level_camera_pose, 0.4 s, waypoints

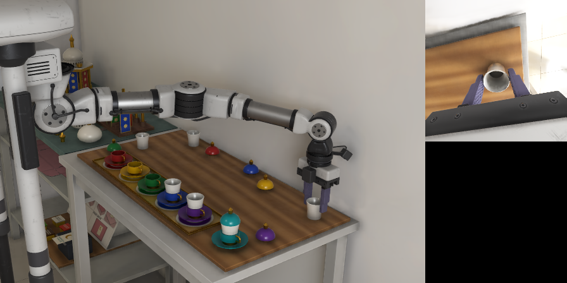R 285 744 1430, 0 100 0, 59 0 -81, 48. Base. Camera 1555, 0 37 93, 100 -1 0
R571686608500600500559500419048 B500500500

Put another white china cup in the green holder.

R571684608500600500559500419040
